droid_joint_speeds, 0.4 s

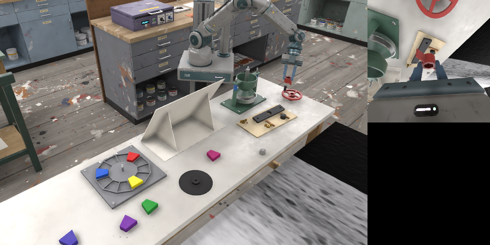R joints -56 41 27 91 -55 65 -58, 323 512 185, 49 -12 -86, 24 97 1, 32. Torso joints 541. Base. Camera 1891 158 952, -81 -12 -58, -14 99 0

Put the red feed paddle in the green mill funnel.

[0.10, -0.29, -0.04, 0.22, 0.35, 0.25, 0.37, 0.80, 0.000, 0.000, 0.000, 0.000]
